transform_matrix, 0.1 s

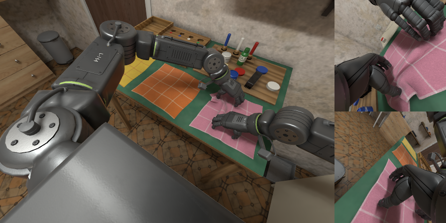R 395 -18 820, 10 2 -99, 0 100 2, 62, tips 12 2 105, 17 76 105, 3 77 105, -11 76 103, -23 75 91. L 536 24 823, 21 -8 -97, 0 100 -9, 62, tips 12 -2 105, 18 -76 105, 4 -76 105, -11 -76 102, -24 -78 91. Base. Head 34 57. Camera 112 39 1273, 44 31 -84, 57 -82 0
right matrix: -0.995 0.005 0.102 0.395 0.006 1.000 0.015 -0.018 -0.102 0.016 -0.995 0.820; gripper: 0.062; thumb: 0.012 0.002 0.105; index: 0.017 0.076 0.105; middle: 0.003 0.077 0.105; ring: -0.011 0.076 0.103; little: -0.023 0.075 0.091
left matrix: -0.978 -0.003 0.206 0.536 -0.021 0.996 -0.083 0.024 -0.205 -0.086 -0.975 0.823; gripper: 0.062; thumb: 0.012 -0.002 0.105; index: 0.018 -0.076 0.105; middle: 0.004 -0.076 0.105; ring: -0.011 -0.076 0.102; little: -0.024 -0.078 0.091
base: 0.000 0.000 0.000
head: 0.601 1.000

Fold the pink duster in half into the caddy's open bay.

right matrix: -0.995 0.004 0.104 0.394 0.006 1.000 0.015 -0.018 -0.103 0.015 -0.995 0.816; gripper: 0.063; thumb: 0.012 0.001 0.104; middle: 0.003 0.076 0.105; ring: -0.011 0.077 0.103; little: -0.023 0.078 0.091
left matrix: -0.978 -0.004 0.207 0.536 -0.021 0.996 -0.083 0.024 -0.206 -0.086 -0.975 0.819; index: 0.018 -0.077 0.105; ring: -0.011 -0.077 0.102
head: 0.600 0.998
